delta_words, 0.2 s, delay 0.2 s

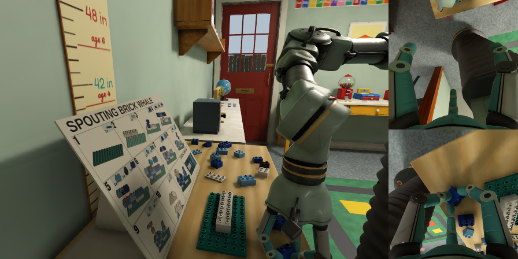R 167 303 287, 0 100 0, -48 0 88, 21, tips 0 -12 141, 21 5 144, -21 5 145. L 328 9 240, 0 100 0, -11 0 99, 142, tips 0 82 147, 71 -41 147, -71 -41 147. Base. Camera 334, 0 27 96, 100 0 0

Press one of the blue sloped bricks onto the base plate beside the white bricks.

R left 23 up 26 away 64 tipaway 1 ccw 21 tipleft 2 close 15t500500500i483497493m518497493 L right 0 tipaway 0 B500500500
